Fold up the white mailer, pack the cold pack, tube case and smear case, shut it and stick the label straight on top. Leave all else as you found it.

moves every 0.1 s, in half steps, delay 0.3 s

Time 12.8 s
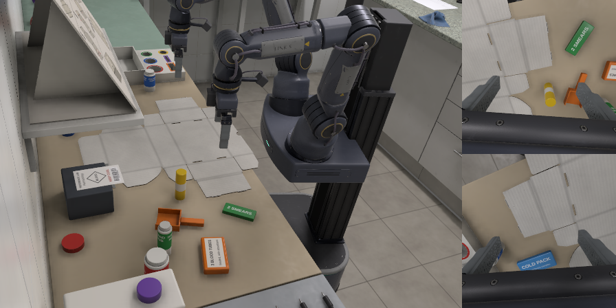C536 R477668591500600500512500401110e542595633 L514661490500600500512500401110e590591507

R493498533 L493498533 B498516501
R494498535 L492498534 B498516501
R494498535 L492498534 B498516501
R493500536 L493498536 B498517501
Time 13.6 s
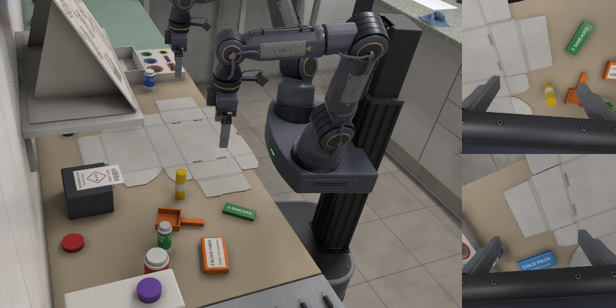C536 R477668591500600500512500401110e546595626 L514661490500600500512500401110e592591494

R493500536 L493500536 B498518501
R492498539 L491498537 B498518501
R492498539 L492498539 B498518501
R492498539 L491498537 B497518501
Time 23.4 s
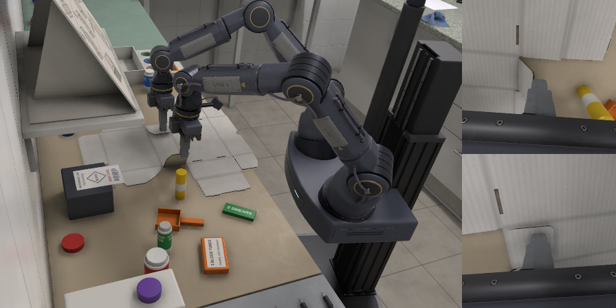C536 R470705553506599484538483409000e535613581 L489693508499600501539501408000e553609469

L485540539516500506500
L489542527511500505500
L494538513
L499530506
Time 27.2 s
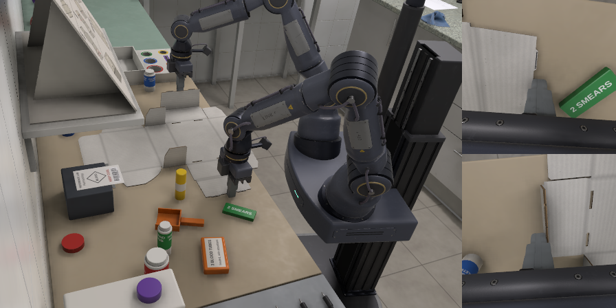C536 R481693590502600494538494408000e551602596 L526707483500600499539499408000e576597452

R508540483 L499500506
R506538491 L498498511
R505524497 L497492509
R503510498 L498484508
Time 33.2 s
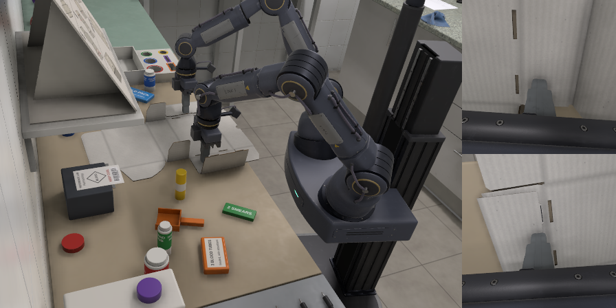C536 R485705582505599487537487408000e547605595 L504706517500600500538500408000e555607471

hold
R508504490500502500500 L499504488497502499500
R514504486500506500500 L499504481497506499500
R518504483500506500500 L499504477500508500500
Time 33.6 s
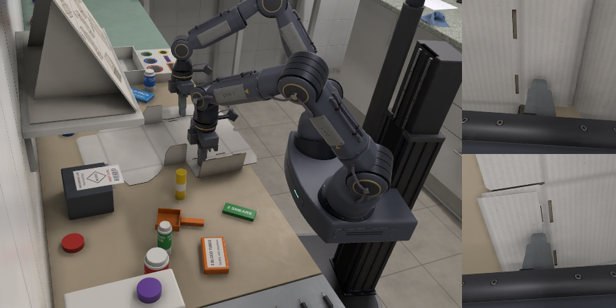C536 R484705580506599487538486408000e546605594 L503706514500600501539501408000e555607470

R518504483500506500500 L500504478500506500500
R514504488 L501504483498504501500
hold
hold
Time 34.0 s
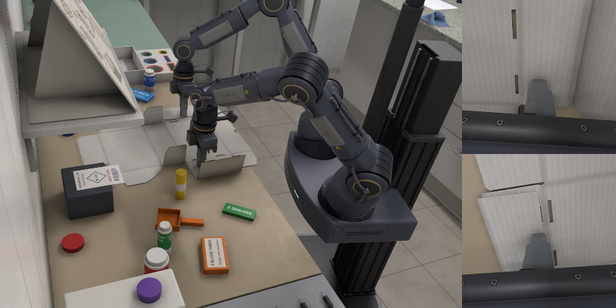C536 R485705578505599487534486407000e548604594 L503706512500600500535500406000e555607468

hold
R498488504500494500500
R489472517499488498500
R482462531497490499500
R482460541
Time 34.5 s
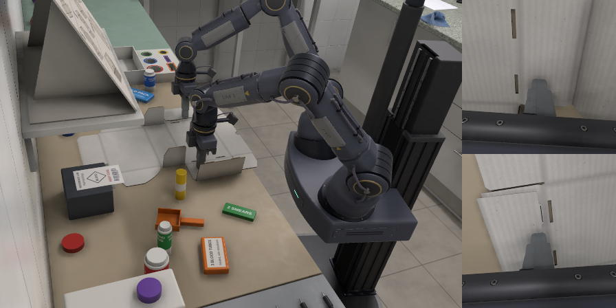C536 R486705577504599487534486407000e548603594 L503706511500600500534500406000e555607468

R477454556511500505500
R478454568523500509500 L505502497
R494466567523500509500 L522484504500494500500
R518486563514500507500 L546464515500488500500
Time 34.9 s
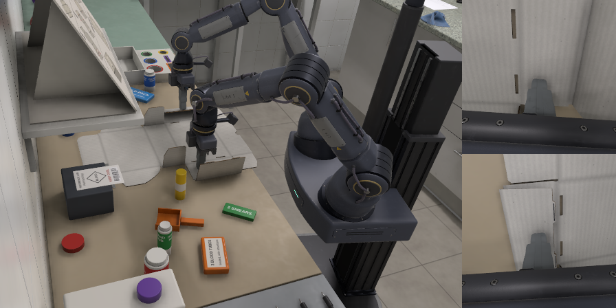C536 R482698585506599486538485409000e549603596 L503706511500600500534500406000e555607468

R546502551 L585460530500490500500
R562510538503500501500 L615474536
R568518527 L634488531
R567526521 L631496513e560466489
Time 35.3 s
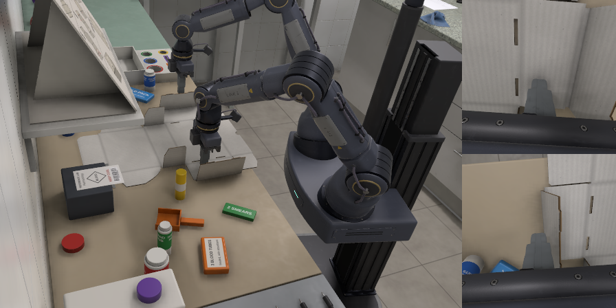C536 R482693598500600499539499408000e555600598 L509702513499600500539500408000e562602468

R559532513 L602504476
R547536505 L564510445
R527536494 L528520452
R514534488 L507530478
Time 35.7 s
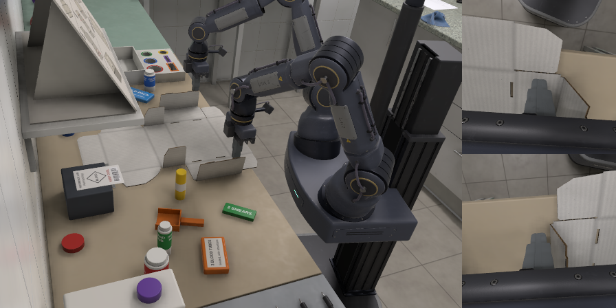C536 R496697604500600500539500408000e563597601 L535700517500600500539500408000e575594466

R507528488 L498528501
R507522488 L498522508
R509510482 L498510511
R512502478 L497504509
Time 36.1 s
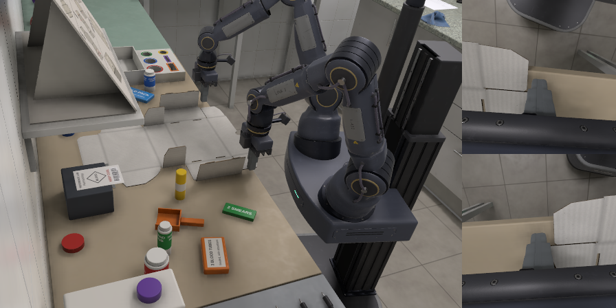C536 R501705603500600500539500408000e562597601 L540705510500600500540500408000e575594464

R509492482 L499500506
R505484489
R505472489
R506462484
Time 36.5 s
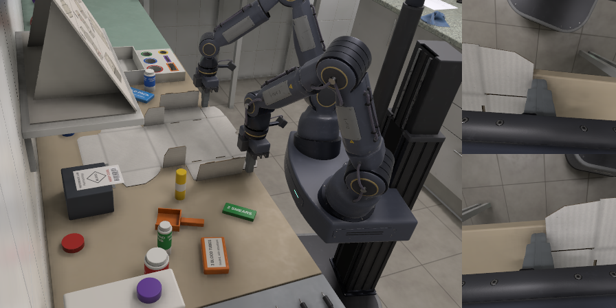C536 R502707600500600500539500408000e562597600 L539707512500600499539499408000e573595466

R513450472
R518448459
R525458440
R530476427
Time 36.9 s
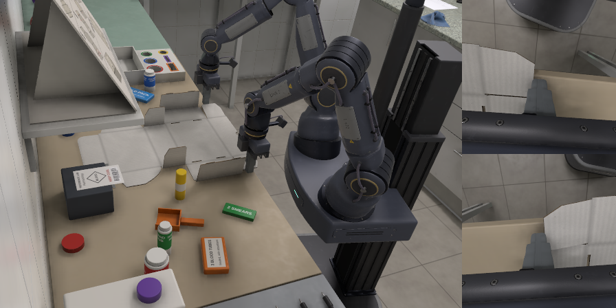C536 R503701599500600501539501408000e567595600 L539707512501600499539499408000e573595466

R535498419489500495500
R532506428484500494500
R528520438480500492500
R523532448480500492500 L501498502
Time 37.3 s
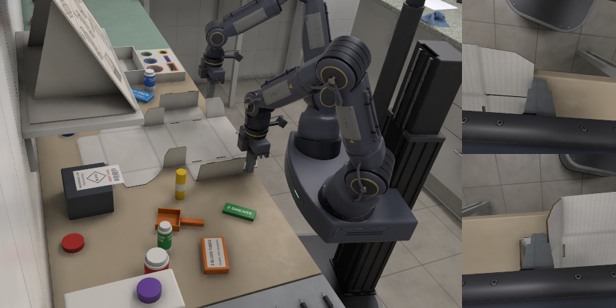C536 R507694587500600500539500408000e572592598 L539707512500600499539499408000e573595466

R518540459484500494500
R514542471489500498500
R508536483494500499500 L499500506
R504528492e478506488 L497498509
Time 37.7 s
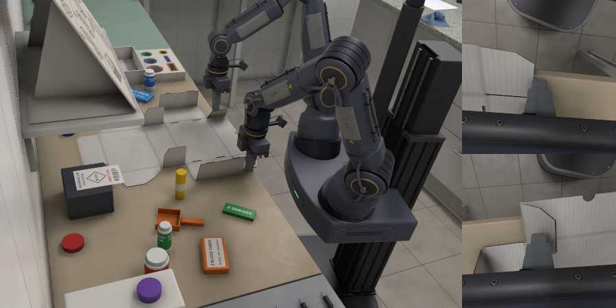C536 R513699575506599487538486409000e569593598 L539707512500600500539500408000e573595466

R503518498 L497492509
L497484507
L497472509
L496462515
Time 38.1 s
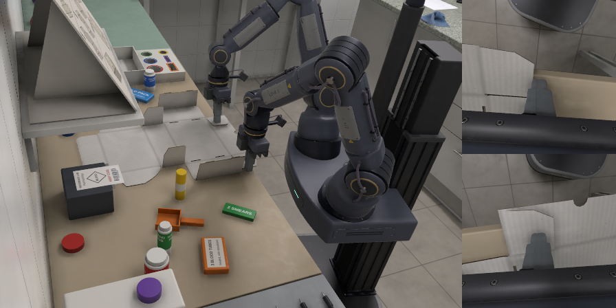C536 R514705572506598484538483409000e566594597 L539707513500600499540499408000e572595467

L489452527
L483448540
L477458559
L471476572
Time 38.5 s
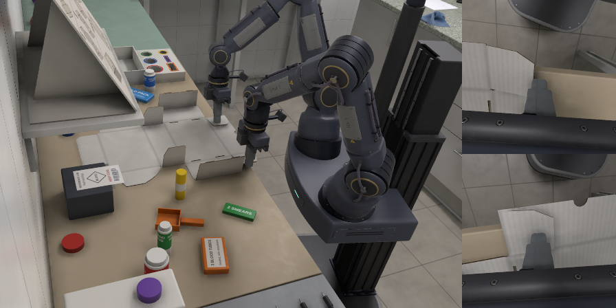C536 R514705572506599484538483409000e566594597 L538701514501600499540498408000e575594466

L468498582511500505500
L472510569514500507500
L475520560520500508500
L478532550521500510500
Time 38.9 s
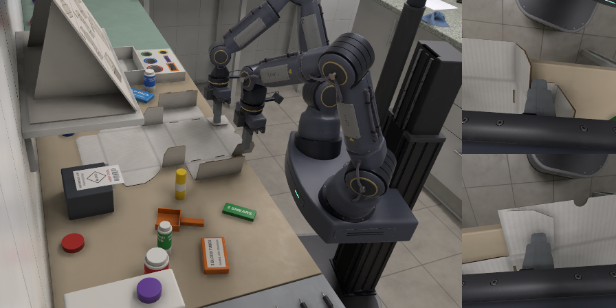C536 R514705572506599484538483409000e566594597 L533693526500600499539499408000e571595472

L484540537517500508500
L491542526511500505500
L494536513
L501524504
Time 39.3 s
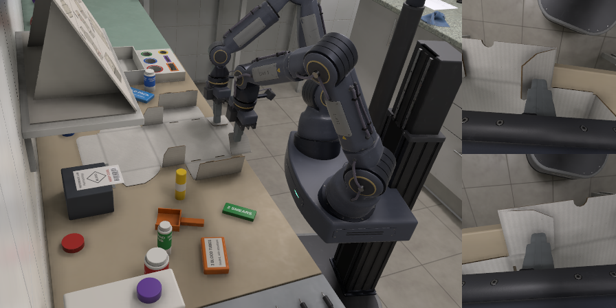C536 R514705572506598484538483409000e566594597 L528699538494599513539514409000e566598476

L504488492e502498489
L510454479496500498500e520486472
L518432459487500494500e535478469
L529426447477500491500
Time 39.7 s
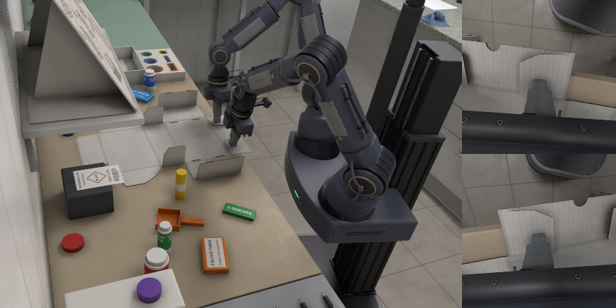C536 R514705572506598484538483409000e566594597 L527705541493599516539517409000e564600477

L540436459476500497500
L547448481478500507520
L543470500482500519500
L535486513483500528540
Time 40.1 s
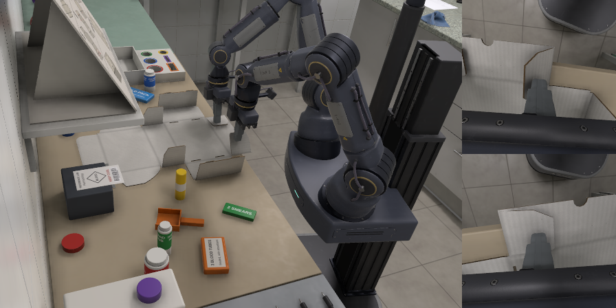C536 R514705572506598484538483409000e566594597 L531691532497600505539506408000e573595472

L528498520485500532500
L522500519488500529500
L515500512493500519500
hold
